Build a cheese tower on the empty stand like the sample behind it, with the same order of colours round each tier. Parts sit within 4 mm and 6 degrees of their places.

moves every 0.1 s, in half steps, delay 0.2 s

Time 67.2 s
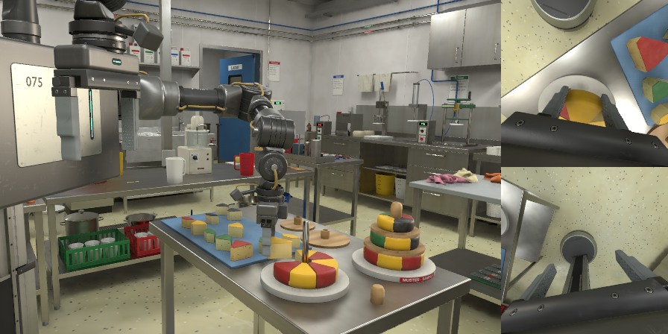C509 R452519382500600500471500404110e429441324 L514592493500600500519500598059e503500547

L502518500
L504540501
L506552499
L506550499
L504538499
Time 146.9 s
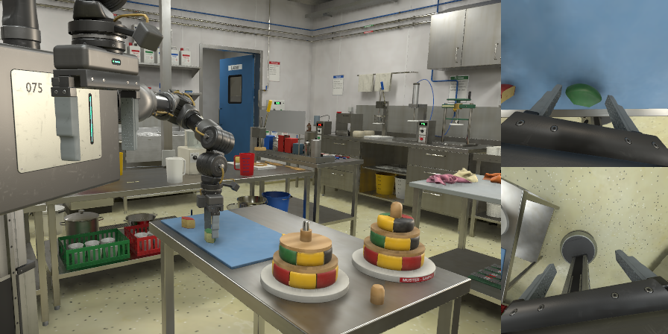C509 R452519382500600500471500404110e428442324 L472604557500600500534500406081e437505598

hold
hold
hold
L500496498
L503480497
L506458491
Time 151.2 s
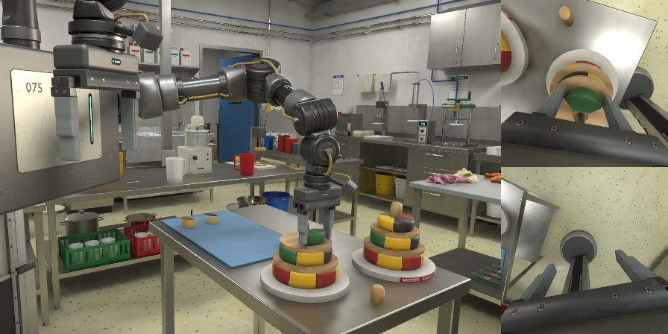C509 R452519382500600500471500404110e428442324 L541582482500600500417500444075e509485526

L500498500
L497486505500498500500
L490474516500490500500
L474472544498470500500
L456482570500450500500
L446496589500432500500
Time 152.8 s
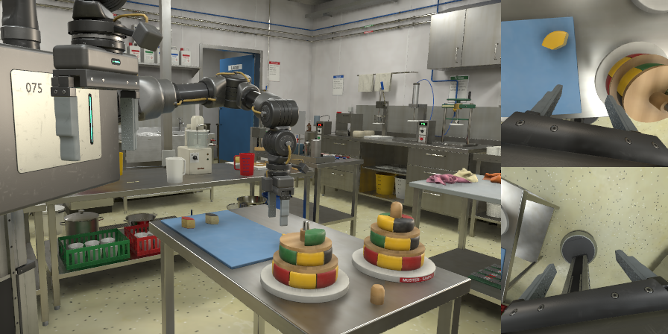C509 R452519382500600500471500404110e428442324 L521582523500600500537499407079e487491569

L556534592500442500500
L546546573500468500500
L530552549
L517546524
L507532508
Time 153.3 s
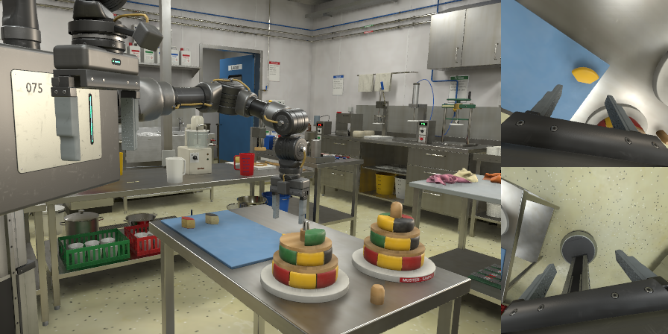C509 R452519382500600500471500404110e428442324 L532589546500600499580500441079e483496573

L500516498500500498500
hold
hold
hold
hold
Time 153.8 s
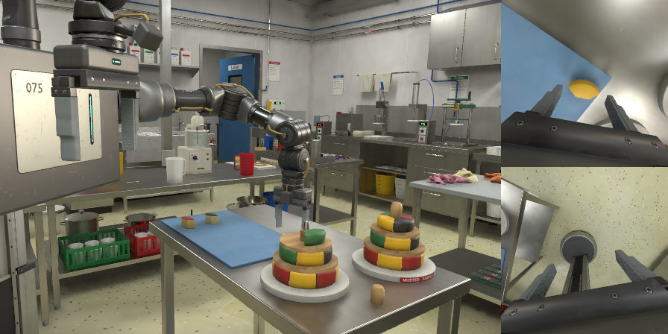C509 R452519382500600500471500404110e428442324 L534596549500600500581500441079e485499572

hold
hold
L500498498
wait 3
L500524500
L500546500
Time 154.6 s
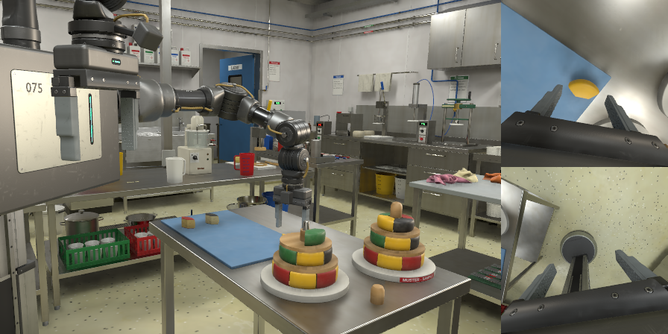C509 R452519382500600500471500404110e428442324 L534596549500600500581500441079e485499572

L500556500e517520487
L502548498500502500481
L500528500
L498510500500500500500
hold
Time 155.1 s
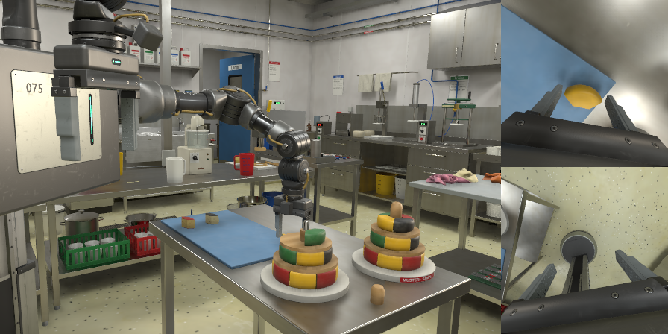C509 R452519382500600500471500404110e428442324 L534605548500600500581500441079e487503570

L500496498
L501482494
L505462485
L516440456500506500500
L524424425500512500500
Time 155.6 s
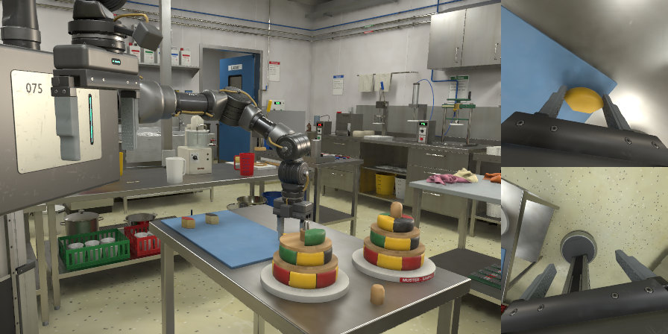C509 R452519382500600500471500404110e428442324 L534606548500600500581500441064e487503569

L534418401500520500500
L536422391502524500500
L537428387502528500500e550452421
L537430387500530500500e547452416
L532432388500528502500
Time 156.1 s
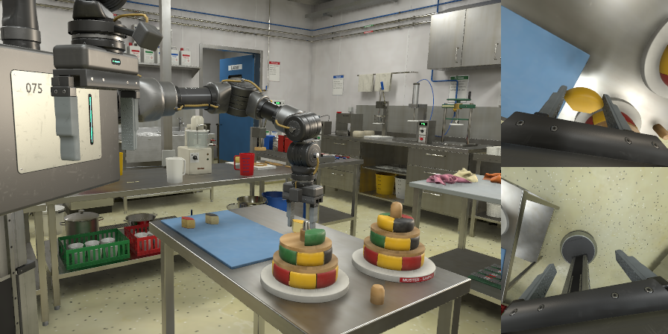C509 R452519382500600500471500404110e428442324 L541589531500600500573500432064e494495561

L527438391500524502500
L519450400500516500500
L508466416500510500500e519474439
L496486442e511480459
L489498467498502500500e504486480
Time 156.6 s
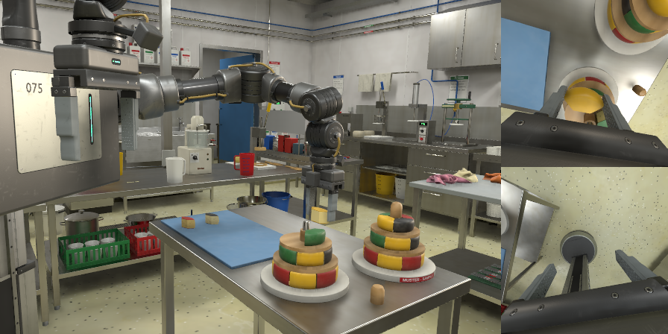C509 R452519382500600500471500404110e428442324 L548573504500600500557501418064e504485541

L490504488e498490498
Le500498500
hold
hold
hold
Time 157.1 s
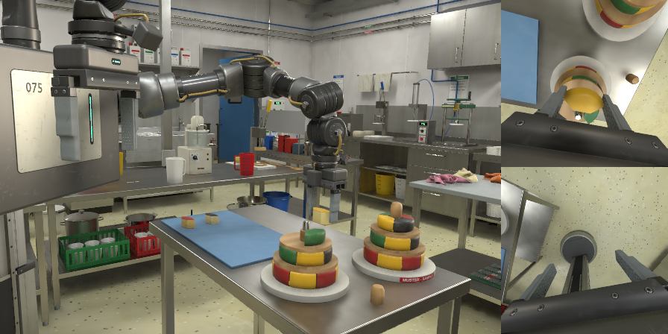C509 R452519382500600500471500404110e428442324 L547572496500600500556500417064e505482535

L497516497
L493532496
L491544496
L495540497
L497532497
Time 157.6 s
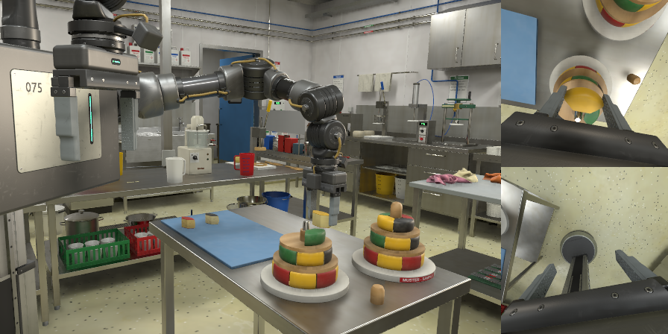C509 R452519382500600500471500404110e428442324 L547575495500600500556500417064e506484535

L497520497500500500515
hold
hold
hold
L505500503
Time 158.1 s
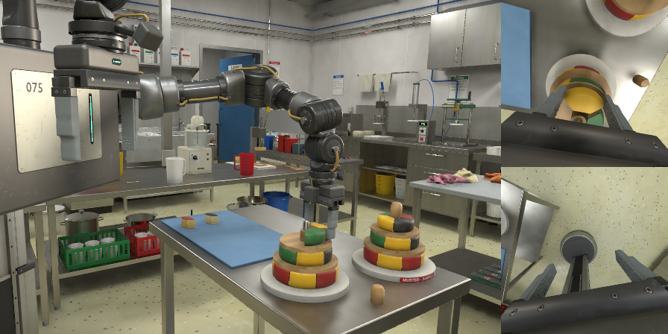C509 R452519382500600500471500404110e428442324 L546582495500600500556500417075e507488535

L523498515
L539498527
L534498524
hold
hold
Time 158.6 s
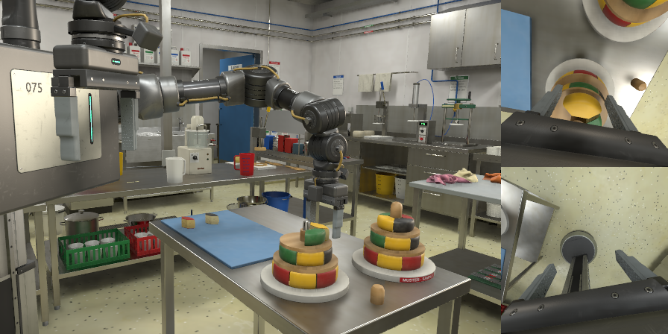C509 R452519382500600500471500404110e428442324 L550581497500600500556500417079e507489534

L500498498500500498460
L500498498500500500460
L500500500500500500460
L500500500500500500460
hold
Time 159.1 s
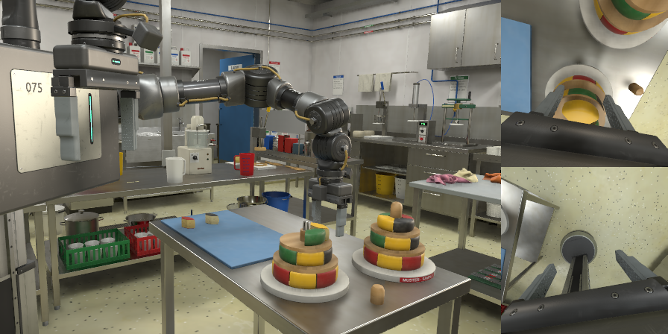C509 R452519382500600500471500404110e428442324 L552581499500600500556500417066e507489534

hold
L498500500
hold
hold
hold
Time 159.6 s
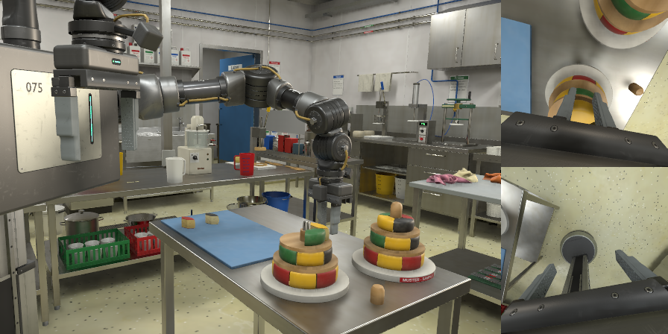C509 R452519382500600500471500404110e428442324 L552581499500600500556500417026e507489534

L498500500
L491500494
L482498490
L480498488
L486500491
L491500494
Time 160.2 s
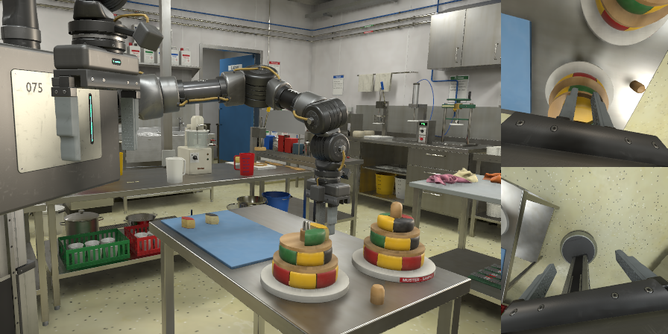C509 R452519382500600500471500404110e428442324 L550581497500600500556500417026e507489534

hold
hold
hold
L500490508
L500482520
L489482553500498500500
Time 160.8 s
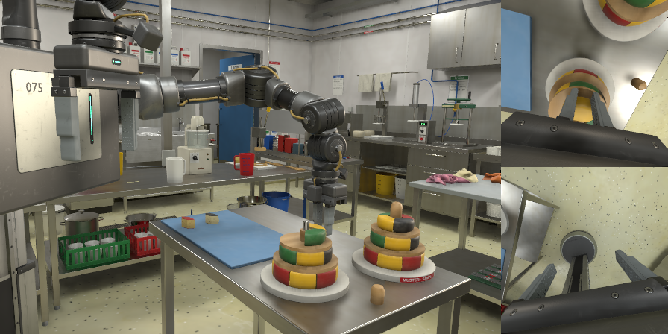C509 R452519382500600500471500404110e428442324 L548581496500600500556500417026e507489535

L473492586500496500500e470490571
L461504616500494500500e454496601
L454512627500492500500e444502609
L449516630500490500500
L446516628500490500540
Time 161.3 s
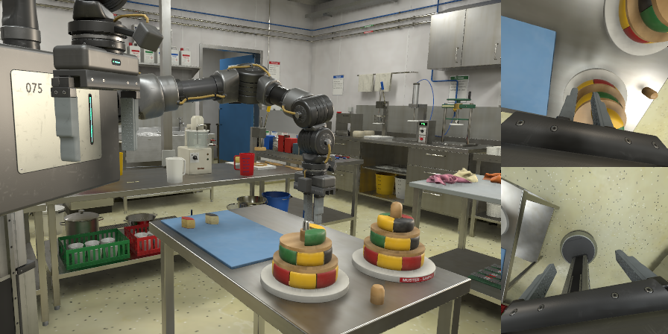C509 R452519382500600500471500404110e428442324 L543579514500600500558500418026e501486548

L443514625502488500540
L441512622502488500540
L437512621500486502540
L433514623500486502536
L430514618500486500500
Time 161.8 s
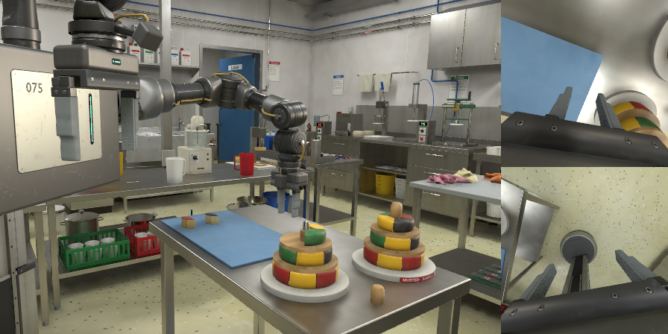C509 R452519382500600500471500404110e428442324 L529583545500600500565500424052e483491573

L424512615502488500500
L419510609500488500500
L414510606500488500500
L409508601500488500500
L403506598502488500500e388530537
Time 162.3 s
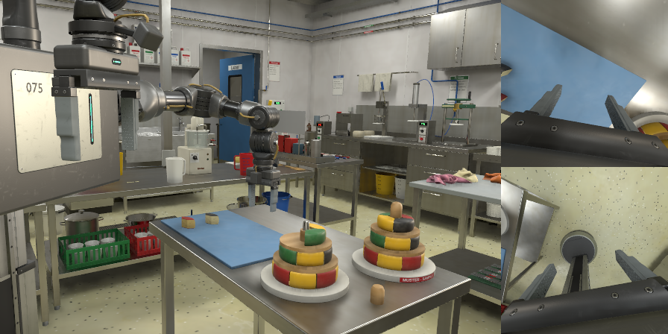C509 R452519382500600500471500404110e428442324 L510586573500600499573499432081e458500591

L397504590502490500500e385506531
L390504583502492500500e386480525
L388506574502494500500e388468517
Re500500498 L392510567e402450508
L411524554500498500500e434448500
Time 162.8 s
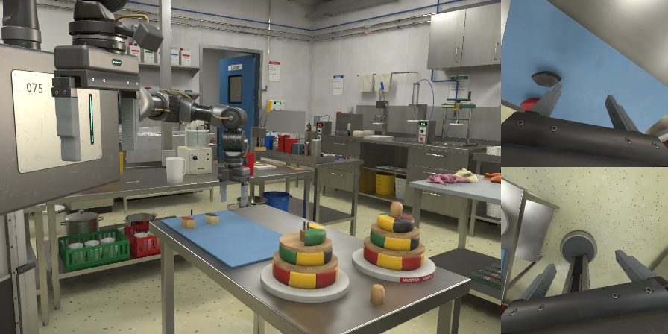C509 R452519382500600500471500404110e428442324 L485588595500600500579500439081e430505599

L434536541e459460499
L467538521e486488499
L488532508
L500520500
hold
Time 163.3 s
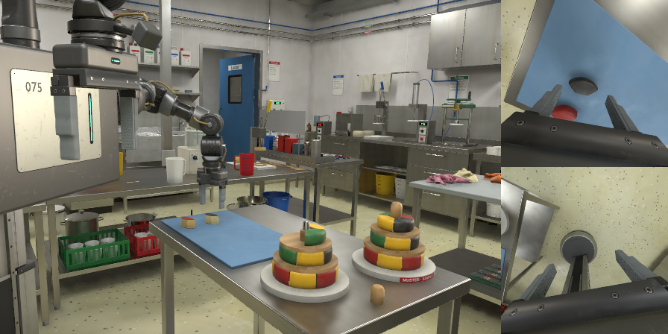C509 R452519382500600500471500404110e428442324 L468594605500600500580500439081e414496600

hold
L498498500
hold
L500500500
L500504500
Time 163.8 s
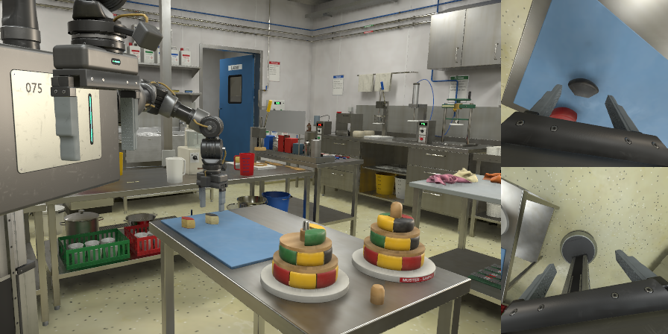C509 R452519382500600500471500404110e428442324 L468596605500600500580500439081e415496600

L500524500
L498544502
L498554502
L500548502500500500479
L500528500
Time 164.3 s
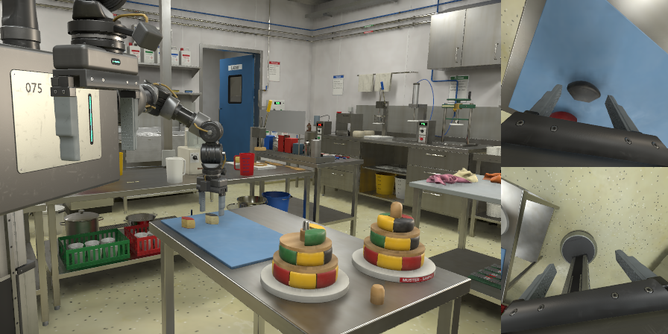C509 R452519382500600500471500404110e428442324 L468601605500600500580500440081e417497600

L500510500
hold
hold
hold
L500496498
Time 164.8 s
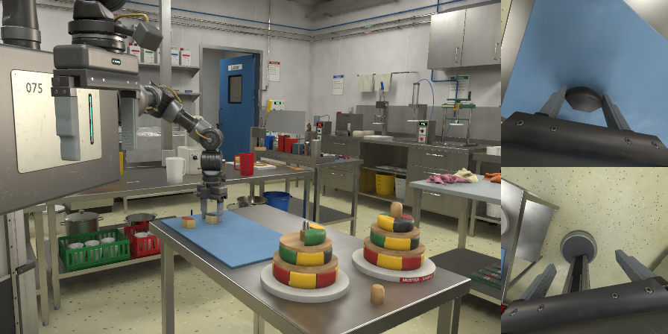C509 R452519382500600500471500404110e428442324 L468606605500600500580500440063e420499600

L504482493
L510464482
L528452447500492500500e500502500
L548450410500482500500
L566456385500470500500
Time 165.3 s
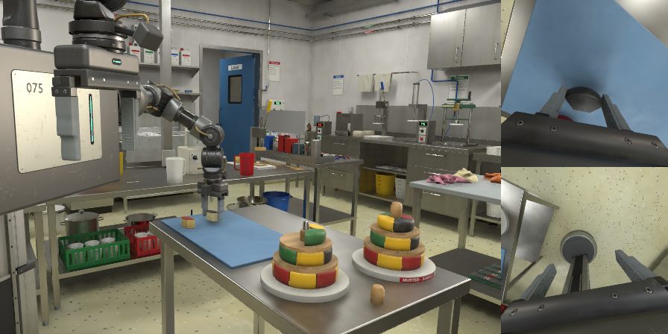C509 R452519382500600500471500404110e428442324 L469602603500600500580500440063e419498600

L571464378500460502500
L572470374500452502500
L570472374500448500500
L568472375500444500500
L567470377500442500500
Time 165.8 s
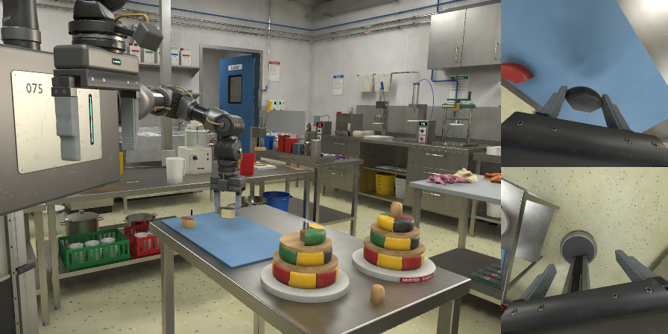C509 R452519382500600500471500404110e428442324 L485593576500600500594500466063e432500599

L568468375500440500500
L568468375500440500500
Re502500500 L570468376498442500500e621492434
Re502500500 L570466376498444500500e619476423
L567462379500450500500e613456414
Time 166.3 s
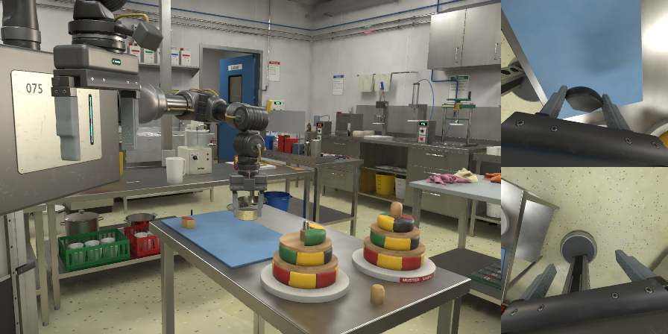C509 R452519382500600500471500404110e428442324 L502585546500600501599500514063e460504590

L565460377500454502500e606442404
L567456377500460502500e596424396
L566458383500468500500e584420387
L557464396500480500500e565428395
L547476414e547454414
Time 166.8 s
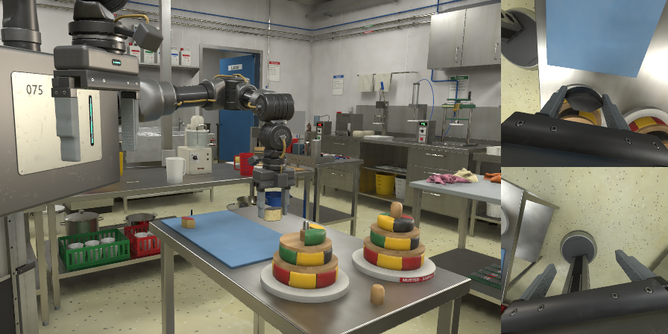C509 R452519382500600500471500404110e428443324 L519576516499600500586500551063e488493568

L533486440
L522496464
L510500484
L503500495
L500500500498500498500
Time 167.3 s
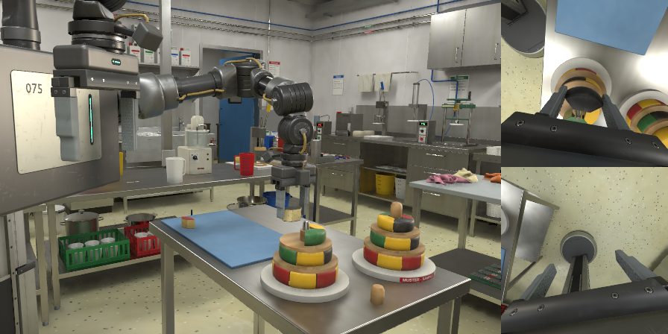C509 R452519382500600500471500404110e428442324 L529572500499600500583500556063e499482549

hold
hold
hold
L500516498
L503532495
L504544493
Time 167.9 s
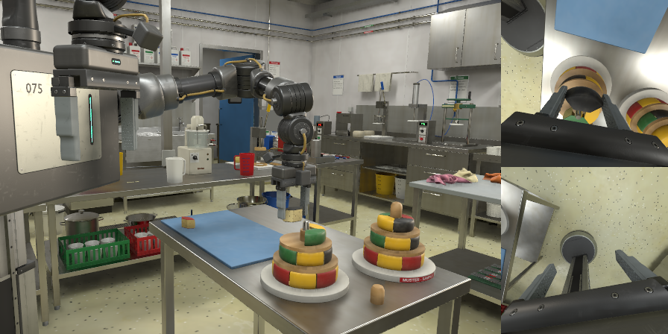C509 R452519382500600500471500404110e428442324 L529572500500600500583500556063e499483549

L506540493
L503532497
L500520498500500500516
hold
hold
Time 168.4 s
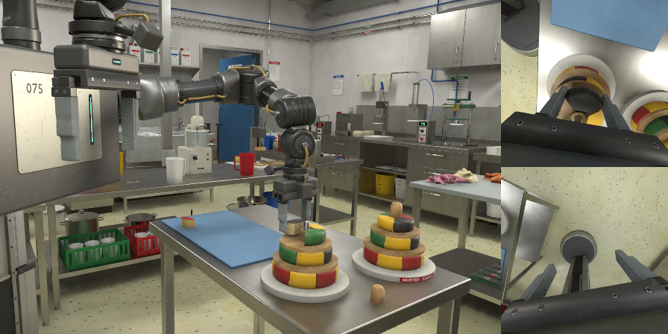C509 R452519382500600500471500404110e428442324 L530581498500600500583500556063e502488547

hold
hold
hold
L497500503
L485500521
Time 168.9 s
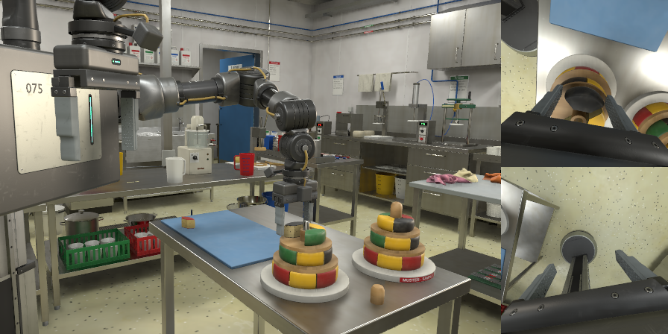C509 R452519382500600500471500404110e428442324 L530582498500600500583500556079e502489547

L475498540
L478498536
hold
hold
L500500498502500500460
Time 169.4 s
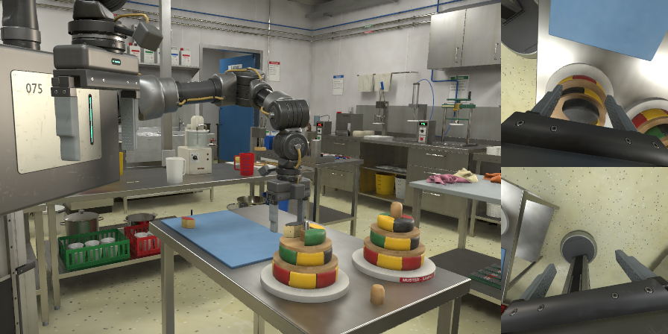C509 R452519382500600500471500404110e428442324 L526581504500600500583500556079e499489552

L498500498502500500460
L498498500500500500460
L498498502500500500461
hold
L500500500
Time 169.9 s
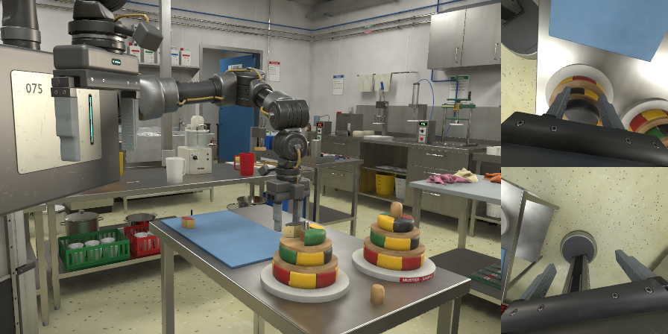C509 R452519382500600500471500404110e428442324 L526581504500600500583500556043e499489552

hold
hold
L500500498
L506500491e507494487
L512500482e510492480
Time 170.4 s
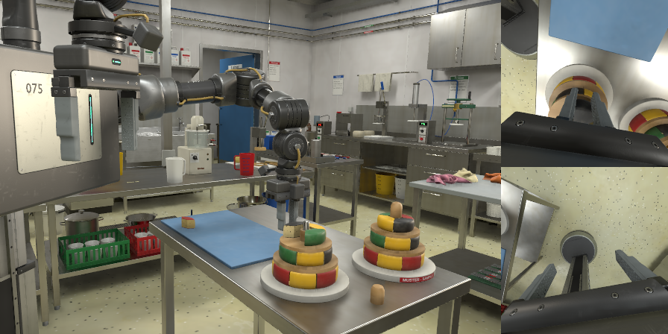C509 R452519382500600500471500404110e428442324 L526581504500600500583500556026e499489552

L512500480
L510502484
hold
hold
hold
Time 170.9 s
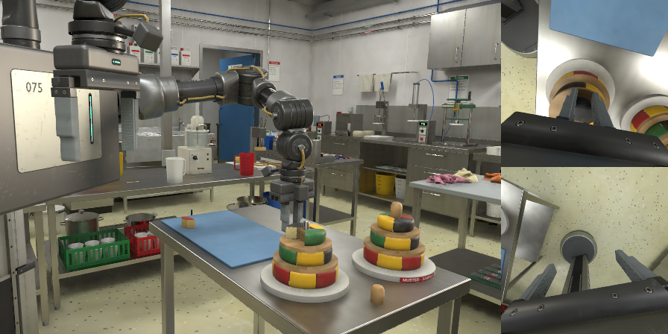C509 R452519382500600500471500404110e428442324 L528582500500600501583500556026e501488549

hold
hold
L491490512500498500500
L479482530500492500500
L454482560500478500500
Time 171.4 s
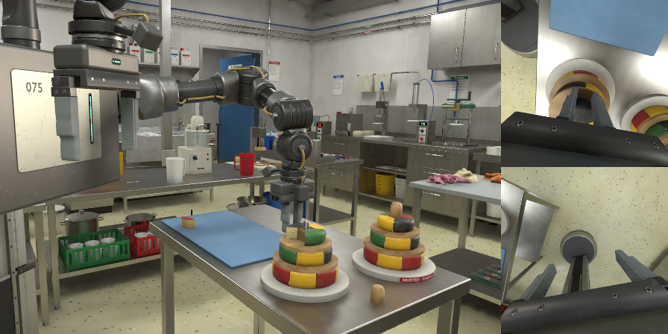C509 R452519382500600500471500404110e428442324 L528582500500600500583500556026e501488548

L431492585500464500500
L417504599500450500500
L415512602500440500500
L415516598500434502500e412524598
L416518596500432502540
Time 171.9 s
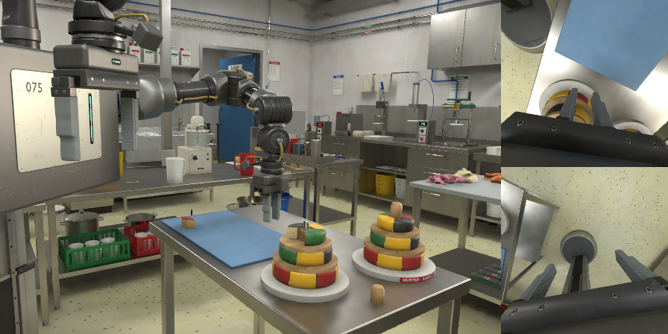C509 R452519382500600500471500404110e428442324 L514580518500600500565500576026e490489565

L419516591500430500540
L419516593500426500540
L419514593500426500540
L421516589500430502530
L438512571502444502500e403530543
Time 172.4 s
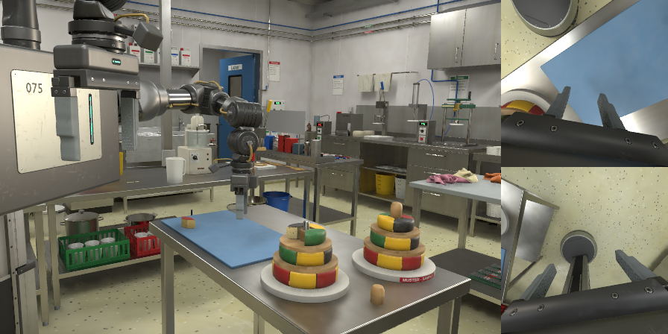C509 R452519382500600500471500404110e428442324 L494584540500600500511500599059e465497587

Re504498501 L456508552502458500500e429510526
L469504538502470500500e447498519
L470504536502472500500e450498516
L468502536500472500500e448496515
Re500500502 L451506555500460500500e423482516
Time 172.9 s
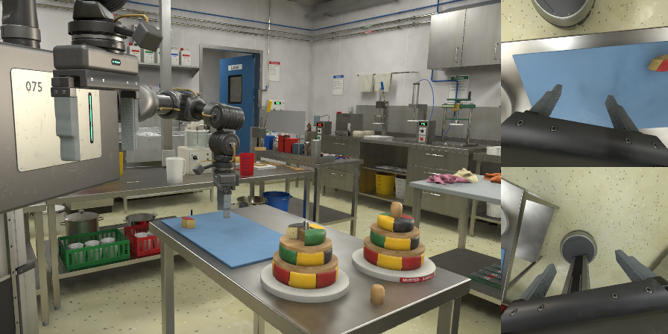C509 R452519382500600500471500404110e428442324 L481586555500600500471500596081e442504597

Re500500502 L432508577500446500500e394462516
L418508595500440500500e381436509
L413504602500442500500e379430501
L413504600500452500500e383446493
L418510597500464500500e392470489
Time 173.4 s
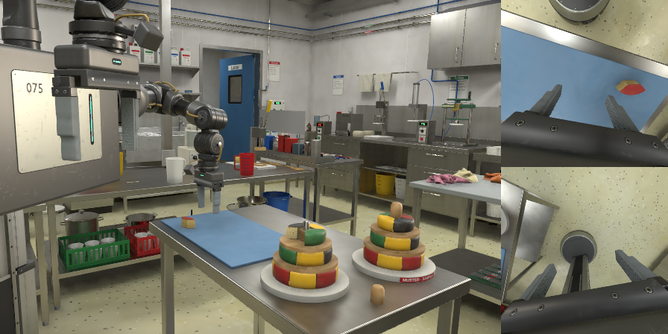C509 R452519382500600500471500404110e428442324 L466588572500600500436500577081e421497600

L429522581500480500500e419490489
L448534562
L470536536502498500500
L489532514
L498520500
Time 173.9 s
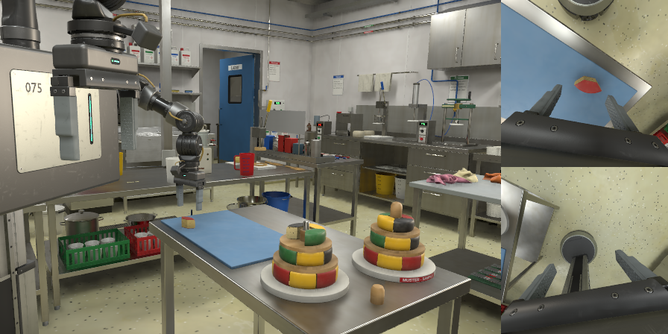C509 R452518382500600500471500404110e428442324 L449592591500600499421500561081e399490598

L500508498
hold
hold
hold
L502524500
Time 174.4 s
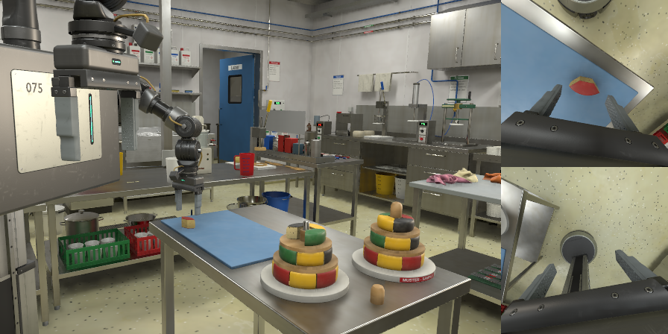C509 R452519382500600500471500404110e428442324 L448596592500600500421499561081e399491598

L502546502
L502556502
L500546502500502500479
L500528500
hold
